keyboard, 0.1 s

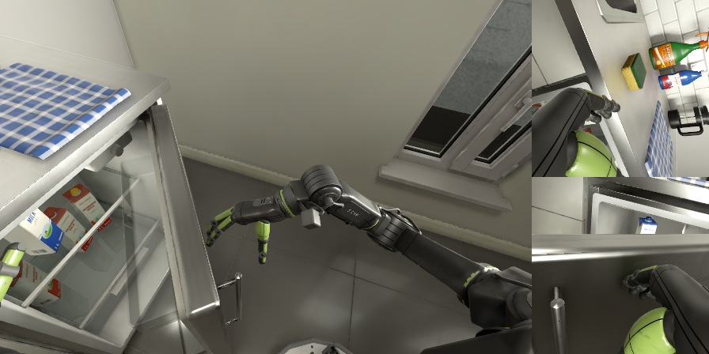R -22 497 227, -29 85 -43, -95 -20 24, 96, tips 15 -12 123, 21 104 124, 4 106 125, -13 107 122, -28 104 102. L -302 299 97, -32 -12 94, 88 -40 25, 96, tips 15 12 123, 21 -106 124, 4 -106 125, -13 -107 122, -28 -104 102. Camera 1359, 6 75 66, 100 -8 0

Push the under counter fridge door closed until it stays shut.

R> a23 f3 s6 i1 j1 index -1 -1 0
